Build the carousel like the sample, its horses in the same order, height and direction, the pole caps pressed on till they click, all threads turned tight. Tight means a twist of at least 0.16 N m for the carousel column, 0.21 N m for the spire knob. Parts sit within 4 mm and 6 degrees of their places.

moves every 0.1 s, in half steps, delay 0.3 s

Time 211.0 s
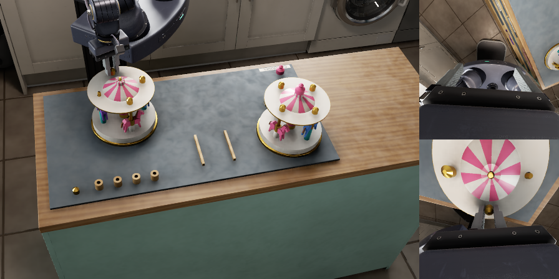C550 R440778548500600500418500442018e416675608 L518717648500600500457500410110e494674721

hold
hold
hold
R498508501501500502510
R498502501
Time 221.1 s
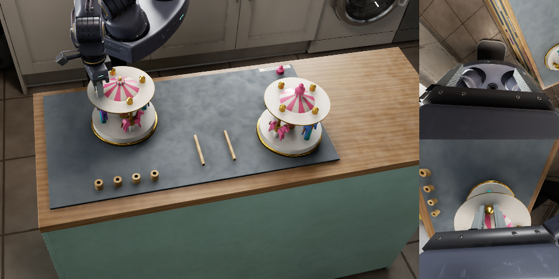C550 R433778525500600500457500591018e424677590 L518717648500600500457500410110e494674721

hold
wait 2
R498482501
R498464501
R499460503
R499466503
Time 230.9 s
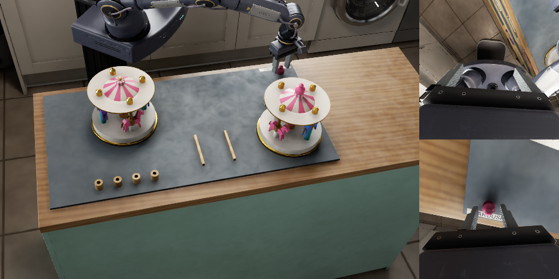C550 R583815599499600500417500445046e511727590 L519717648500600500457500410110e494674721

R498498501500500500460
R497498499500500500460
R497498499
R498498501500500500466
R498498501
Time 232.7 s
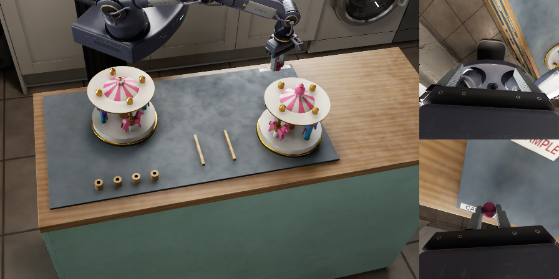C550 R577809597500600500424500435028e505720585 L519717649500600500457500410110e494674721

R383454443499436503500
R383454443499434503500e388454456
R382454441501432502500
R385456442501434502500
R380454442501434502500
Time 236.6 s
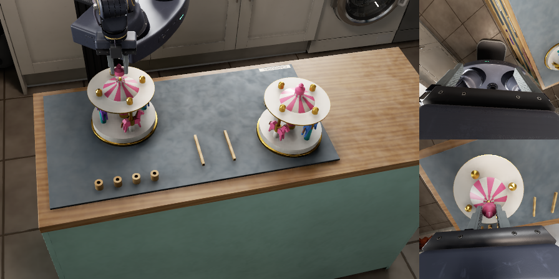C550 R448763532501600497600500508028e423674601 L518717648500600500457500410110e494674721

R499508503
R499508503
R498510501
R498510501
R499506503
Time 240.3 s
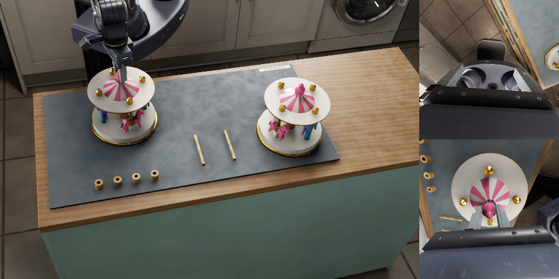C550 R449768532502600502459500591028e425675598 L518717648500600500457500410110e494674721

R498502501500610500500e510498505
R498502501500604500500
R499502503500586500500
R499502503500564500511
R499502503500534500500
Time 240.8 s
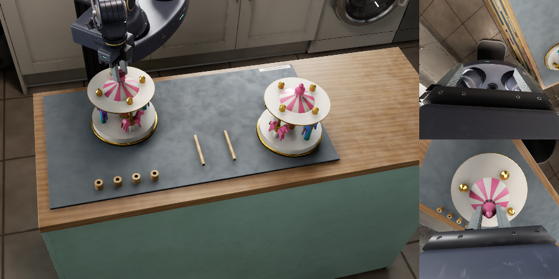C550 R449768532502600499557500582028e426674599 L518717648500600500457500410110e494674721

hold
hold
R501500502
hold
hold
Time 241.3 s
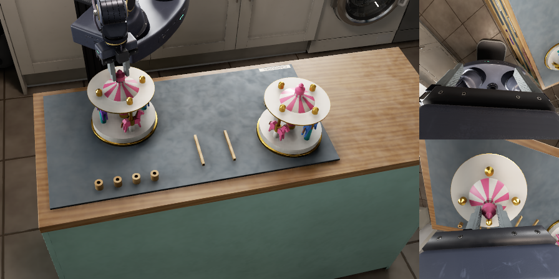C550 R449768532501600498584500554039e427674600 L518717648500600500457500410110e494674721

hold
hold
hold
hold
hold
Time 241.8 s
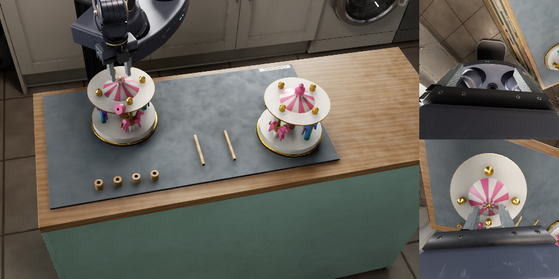C550 R449768532502600498584500555039e427674600 L518717648500600500457500410110e494674721

R499498503500478500500
R499500503500452500500
R499500503500422500500
R498498504501402502500
R498498504501392502500
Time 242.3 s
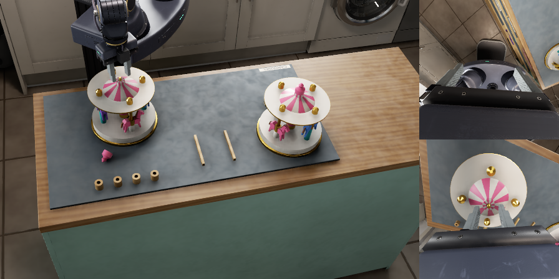C550 R449768532502600498577500564039e427674600 L518717648500600500457500410110e494674721

R498498504501390502500
R498500501500392500500
R499500503500390500500
R499498503498390501500
R498498504498390501500
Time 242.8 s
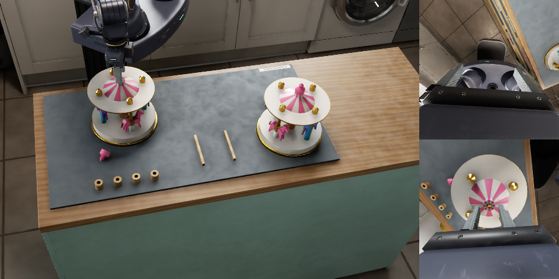C550 R449768532501600500494500600039e425674599 L518717648500600500457500410110e494674721

R498498504498390501500
R498498501500390500500
R498498501500388500500
R498500501500392500500
R499500503500390500500
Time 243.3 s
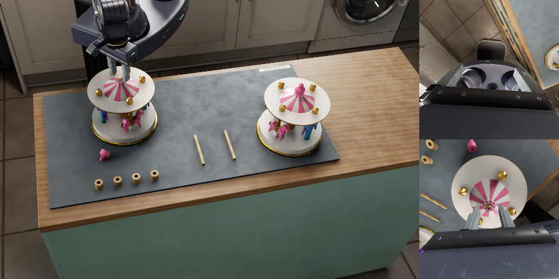C550 R448768533500600500411500545039e424675599 L518717648500600500457500410110e494674721

R499498503500390500500
R499498503500390500500e504498502
R499498503500392500500
R498498501500390500500
R501498502500390500500
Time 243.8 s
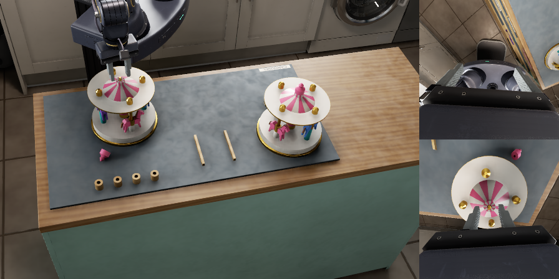C550 R448768532500600500416500446039e423675598 L518717648500600500457500410110e494674721

R499500503500392500500
R498500504500388500500
R498498501499390498500
R498498501499392498500
R499498503500392500500
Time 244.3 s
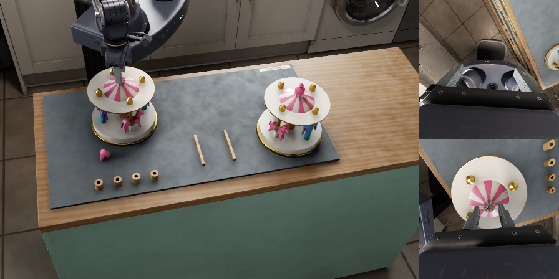C550 R449768532500600500503500400039e423675598 L518717648500600500457500410110e494674721

R499498503498390501500
R498498501498390501500
R499498503500392500500
R499498503500414500500
R498498501500438500461
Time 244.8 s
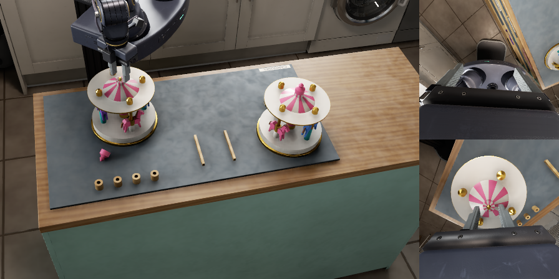C550 R448768532500600500588500452039e423675598 L518717648500600500457500410110e494674721

R498498501500466500500
hold
hold
hold
hold
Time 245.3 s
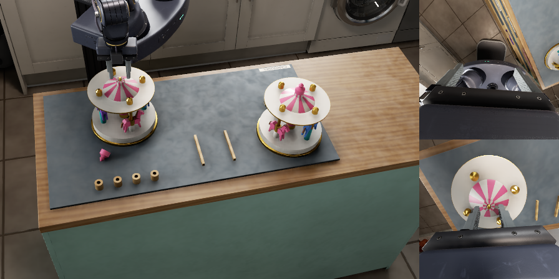C550 R448768532500600500600500509035e422675598 L518717648500600500457500410110e494674721

hold
hold
R499500503500504500500
R499500503500522500500
R499498503500546500500
R499498503500576500500
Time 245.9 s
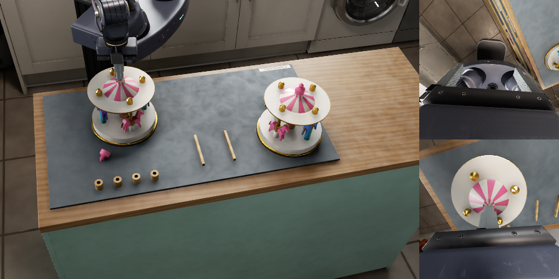C550 R448768532500600500600500509000e422675598 L518717648500600500457500410110e494674721

R498498501499600498500
R498498501500608500500
R499498503500610500500e508498502
R499500503500610500500
R499500503500608500500
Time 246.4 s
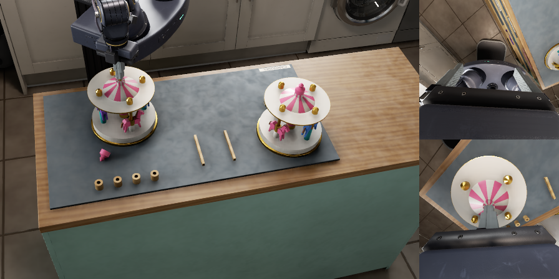C550 R448768532500600500590500456000e422675598 L518717648500600500457500410110e494674721

R501498502500608500500
R498498501500608500500
R498500501500610500500
R499500503500610500500
R499498503500610500500
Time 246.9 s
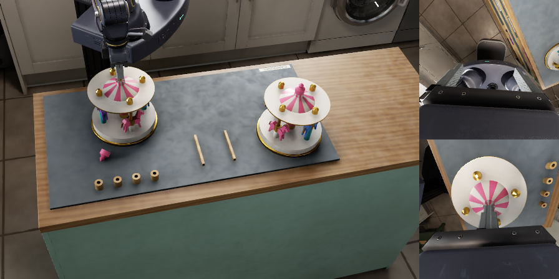C550 R449768532500600500509500400000e423675598 L518717648500600500457500410110e494674721

R499498503500612500500
R499498503500608500500
R498498501500608500500
R498498501500608500500
R499500503500610500500
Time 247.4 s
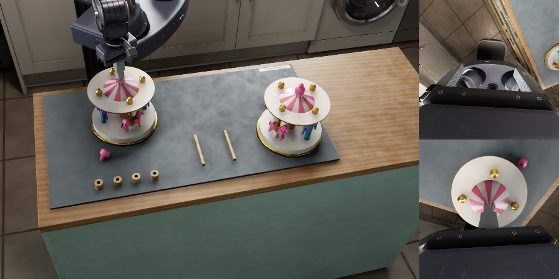C550 R448768532500600500418500443000e424675598 L518717648500600500457500410110e494674721

R499500503500610500500e508498502
R499498503500610500500
R498498501500608500500
R501498502500610500500
R499500503500608500500
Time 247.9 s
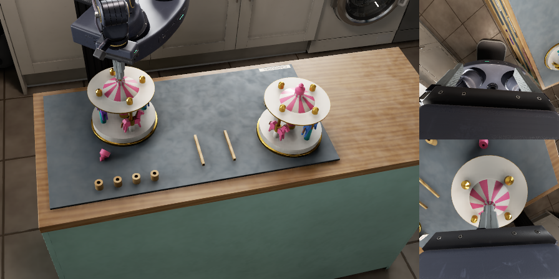C550 R448768532500600500409500541000e424675598 L518717648500600500457500410110e494674721

R498500501500610500500
R498498501498608501500
R499498503498608501500
R499498503500610500500
R499500503499606498500
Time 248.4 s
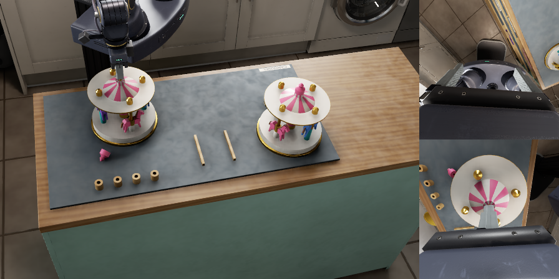C550 R448768532500600501489499599000e425675598 L518717648500600500457500410110e494674721

R498500501500586500500
R499498503500562500539
R499498503500534500500e508500502
hold
R498498501500502500500
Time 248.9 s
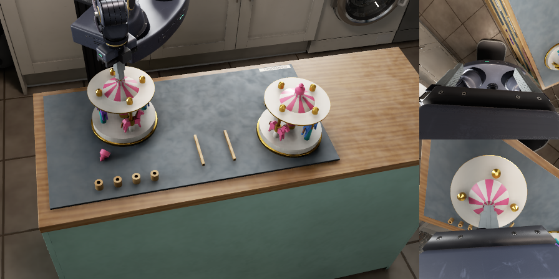C550 R448769532500600500575500566000e425674598 L518717648500600500457500410110e494674721

hold
hold
hold
hold
hold
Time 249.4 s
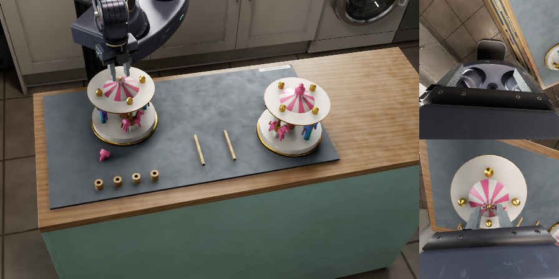C550 R448768532500600500584500554039e426674599 L518717648500600500457500410110e494674721

hold
R499498503500476500500
R499498503500450500500
R499498503500422500500
R498500501499402498500
R499500503499394498500
R499498503500392500500
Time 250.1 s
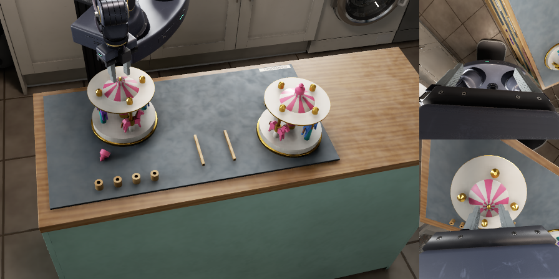C550 R448768532500600500567500574039e426674599 L518717648500600500457500410110e494674721

R499498503500390500500
R498498501500392500500
R498498501500392500500
R499498503500390500500
R499498503500388500500
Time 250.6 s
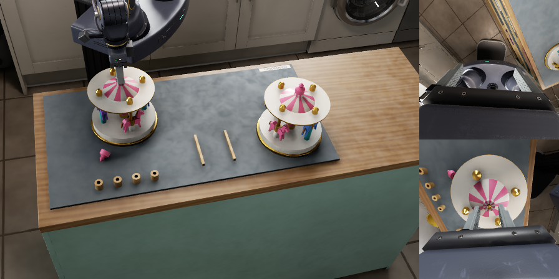C550 R448768533500600500473500596039e425675598 L518717648500600500457500410110e494674721

R499498503500390500500
R498500501500390500500
R498500501500390500500
R499498503500388500500
R499498503500390500500
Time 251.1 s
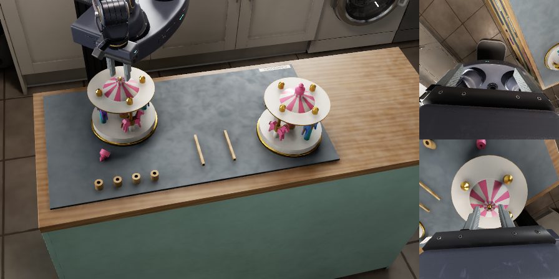C550 R448768532500600500404500527039e424675598 L518717648500600500457500410110e494674721

R499498503500388500500
R499498503500390500500
R498498501500388500500e505498501
R498498501500392500500
R498498501500390500500
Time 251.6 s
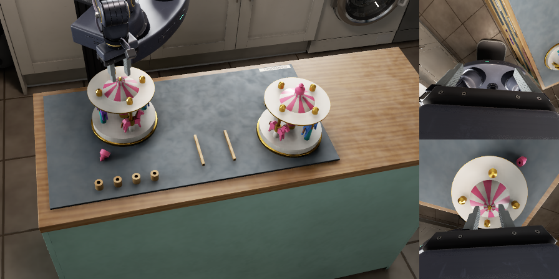C550 R449768532500600500429500430039e423675598 L518717648500600500457500410110e494674721

R499498503500388500500
R499500503500390500500
R499500503500392500500
R499498503500390500500
R498498501500390500500
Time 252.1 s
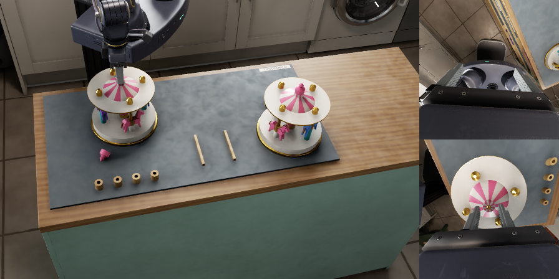C550 R448768532499600500524500403039e423675598 L518717648500600500457500410110e494674721

R498498501500390500500
R501498502499394498500
R499498503499416498500
R499498503500436500461
R498498501500464500500
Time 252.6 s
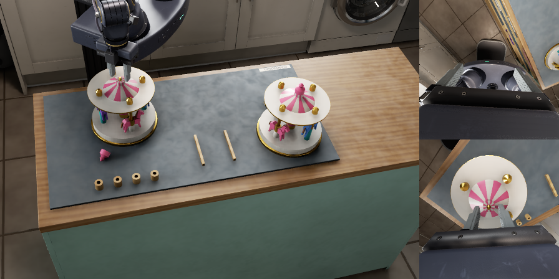C550 R448768532499600500596500470039e423675598 L518717648500600500457500410110e494674721

hold
hold
hold
hold
hold
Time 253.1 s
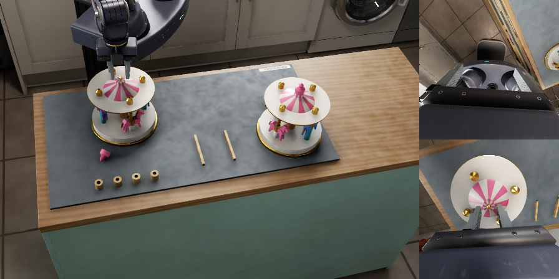C550 R448768532500600500600500510026e422675598 L518717648500600500457500410110e494674721

hold
R499500503500504500500
R499500503500524500500
R499498503500548500500
R499498503500576500500
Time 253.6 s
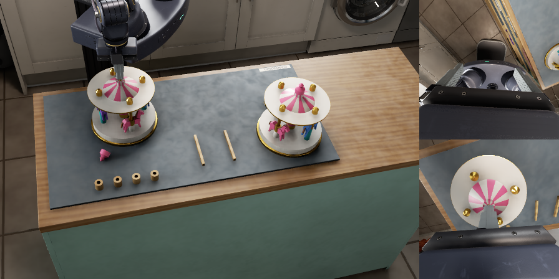C550 R448768532500600500600500509000e422675598 L518717648500600500457500410110e494674721

R499498503500598500500
R498498501500606500500
R498498501500608500500
R499500503500608500500
R499500503500612500500
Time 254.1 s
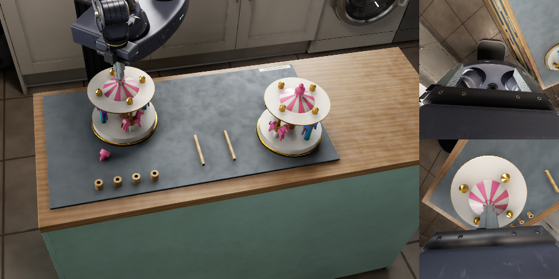C550 R448768532500600500585500447000e422675598 L518717648500600500457500410110e494674721

R499498503500612500500
R499498503500612500500e508498502
R499498503500608500500
R498500501500608500500
R501500502500610500500
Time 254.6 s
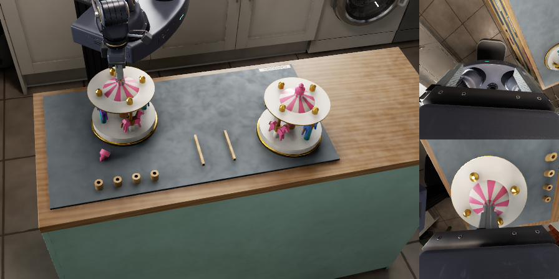C550 R449768532500600500498500400000e423675598 L518717648500600500457500410110e494674721

R499498503500612500500
R499498503500612500500
R498498501500610500500
R498500501500608500500
R499500503500608500500
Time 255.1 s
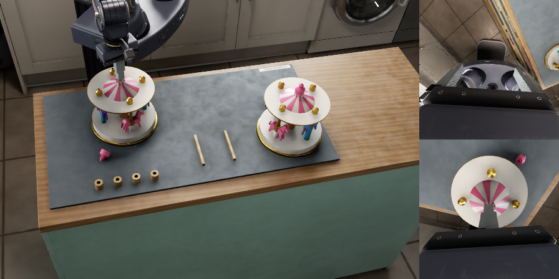C550 R448769533500600500413500451000e424675598 L518717648500600500457500410110e494674721

R499498503500612500500
R499498503500610500500
R499498503500610500500
R498500501500612500500e509498504
R498498501498608501500
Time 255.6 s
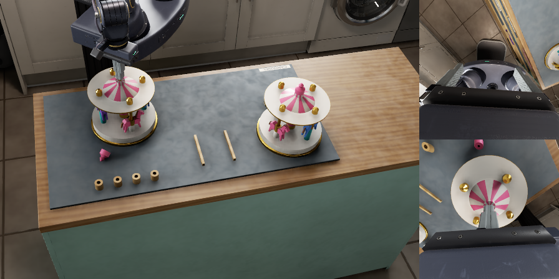C550 R448769532500600501413500549000e424675598 L518717648500600500457500410110e494674721

R498498501498608501500
R501498502499610498500
R499500503499612498500
R499500503500612500500
R499498503500608500500
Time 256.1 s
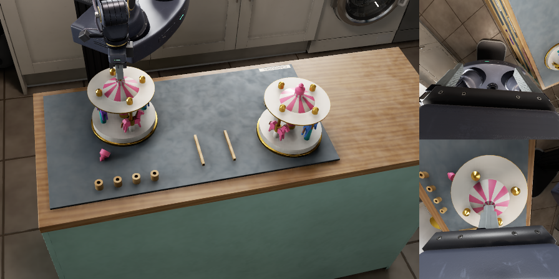C550 R448769532500600500498500600000e425675598 L518717648500600500457500410110e494674721

R498498501500588500500
R499498503500562500539
R499500503500532500500
R499500503500510500500
hold
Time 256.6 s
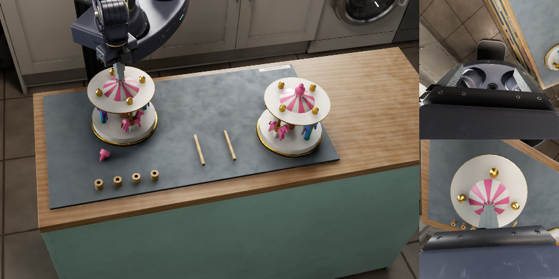C550 R448769532500600500579500562000e426674599 L518717648500600500457500410110e494674721

hold
R498498501
hold
hold
hold
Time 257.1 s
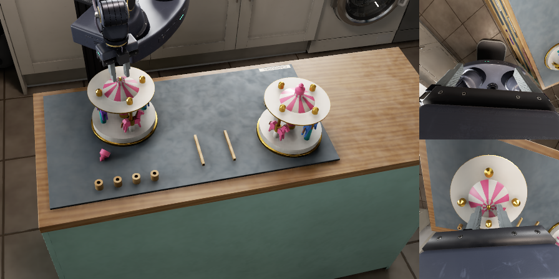C550 R449769532500600500584500554038e426674599 L518717648500600500457500410110e494674721

hold
R499498503500476500500
R499498503500450500500
R499498503500422500500
R498500501500404500500
R498500501500392500500
R498498501499390498500
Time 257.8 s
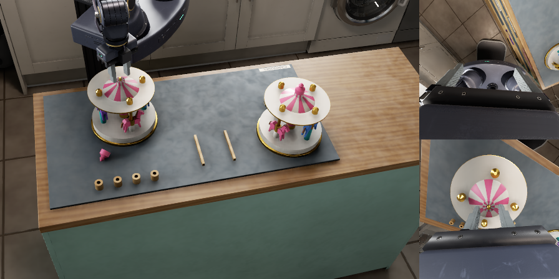C550 R449769532500600500568500574039e426674598 L518717648500600500457500410110e494674721

R499498503499390498500
R499498503500388500500
R499498503500390500500
R499498503500390500500
R499498503500390500500
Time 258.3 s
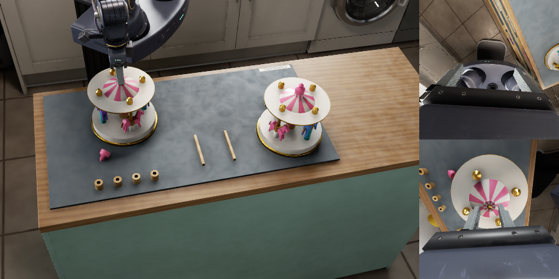C550 R449769532501600500474500596039e425675598 L518717648500600500457500410110e494674721

R498498501500390500500
R498498501500392500500
R499500503500390500500
R499500503500392500500e505498501
R498498501500388500500
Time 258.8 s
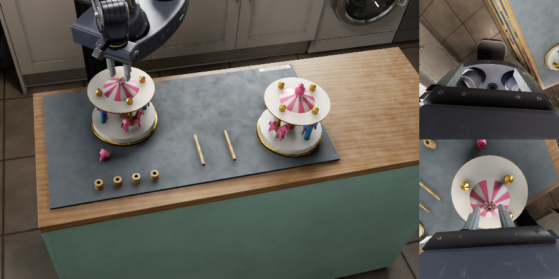C550 R448769532500600500403500525039e424675598 L518717648500600500457500410110e494674721

R498498501500390500500
R499498503500392500500
R499498503500392500500
R499498503499390498500
R498500501500390500500
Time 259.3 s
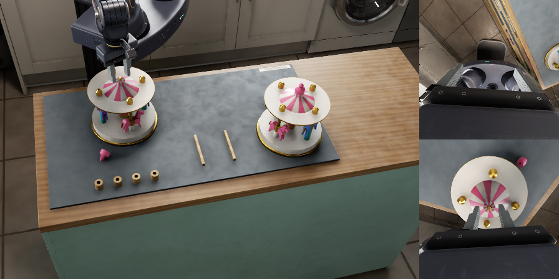C550 R449769532500600501429500430039e424675598 L518717648500600500457500410110e494674721

R499498503500390500500
R499498503500388500500
R498498501500390500500
R498500501500388500500
R499500503499392498500
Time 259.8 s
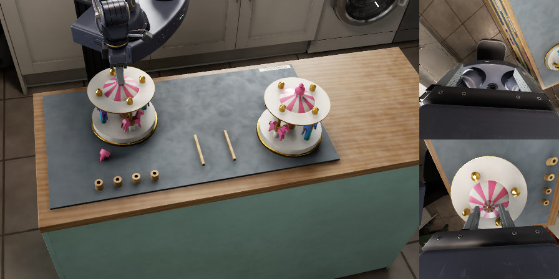C550 R449769532500600500523500403039e423675598 L518717648500600500457500410110e494674721

R499498503499392498500
R499498503500394500500
R498498501500410500500
R498498501500438500461
R499498503500466500500
